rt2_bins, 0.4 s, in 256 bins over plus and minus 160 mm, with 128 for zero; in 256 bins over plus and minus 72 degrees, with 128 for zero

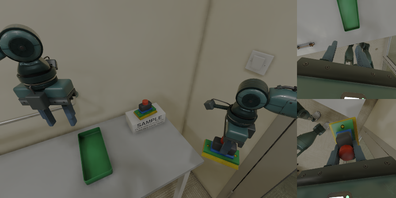R 400 -253 1000, 0 0 -100, 90 -45 0, 33. L 397 241 1120, -1 -1 -100, 0 -100 1, 50. Base. Head 0 37. Camera 117 0 1404, 80 0 -60, 0 -100 0

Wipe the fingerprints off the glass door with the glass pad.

0 128 128 128 128 128 128 255 128 128 128 128 128 128 140 130 134 131 128 128
